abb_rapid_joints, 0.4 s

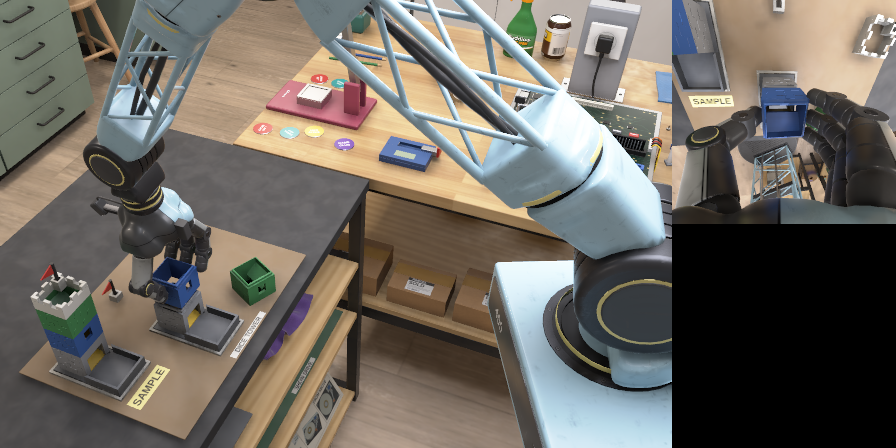R joints 16 45 -13 104 1 32 89, 639 -320 129, -6 -13 -99, -42 -89 14, 54, tips 0 -39 176, 30 37 178, 0 38 178, -30 38 178. Torso joints 605. Camera 394 513 965, -2 -75 -66, -100 3 0
MoveAbsJ [16.1,45.2,-12.5,103.6,1.5,32.1,89.1], vmax, fine, tool0;
g_MoveTo 53.8;
Set_thumb [0.0,-39.4,175.8];
Set_index [30.3,37.4,177.7];
Set_middle [0.0,37.7,178.1];
Set_ring [-30.3,37.7,178.0];
Set_torso [605.2];

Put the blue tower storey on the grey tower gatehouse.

MoveAbsJ [16.1,45.9,-12.4,103.5,1.6,31.5,89.0], vmax, fine, tool0;
g_MoveTo 38.5;
Set_thumb [0.0,-29.4,173.8];
Set_index [30.3,32.4,176.7];
Set_middle [0.0,32.5,177.1];
Set_ring [-30.3,32.6,177.0];
